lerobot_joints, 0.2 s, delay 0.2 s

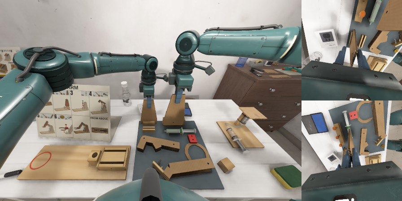R joints 117 30 -104 96 113 -88 -27, 452 -111 257, -1 -1 -100, -100 0 1, 6. L joints 105 7 -109 67 111 -81 -33, 529 9 172, -1 0 -100, -100 -1 1, 34. Torso joints 323. Base. Head 0 38. Camera 116 0 514, 79 0 -62, 0 -100 0
{"right_j1.pos": 117.0, "right_j2.pos": 30.2, "right_j3.pos": -104.4, "right_j4.pos": 96.3, "right_j5.pos": 113.3, "right_j6.pos": -88.2, "right_j7.pos": -27.2, "right_grip.pos": 5, "left_j1.pos": 104.8, "left_j2.pos": 6.6, "left_j3.pos": -108.6, "left_j4.pos": 66.9, "left_j5.pos": 111.0, "left_j6.pos": -81.2, "left_j7.pos": -33.3, "left_grip.pos": 31, "t1.pos": 323.5, "forward.pos": 0.0, "left.pos": 0.0, "turn_left.pos": 0.0, "pan.pos": 0.0, "tilt.pos": 38.0}

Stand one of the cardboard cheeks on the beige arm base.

{"right_j1.pos": 117.0, "right_j2.pos": 30.2, "right_j3.pos": -104.4, "right_j4.pos": 96.3, "right_j5.pos": 113.3, "right_j6.pos": -88.2, "right_j7.pos": -27.2, "right_grip.pos": 0, "left_j1.pos": 104.7, "left_j2.pos": 6.7, "left_j3.pos": -108.6, "left_j4.pos": 67.0, "left_j5.pos": 110.9, "left_j6.pos": -81.1, "left_j7.pos": -33.3, "left_grip.pos": 0, "t1.pos": 323.5, "forward.pos": -0.1, "left.pos": -0.2, "turn_left.pos": 0.0, "pan.pos": 0.1, "tilt.pos": 38.0}
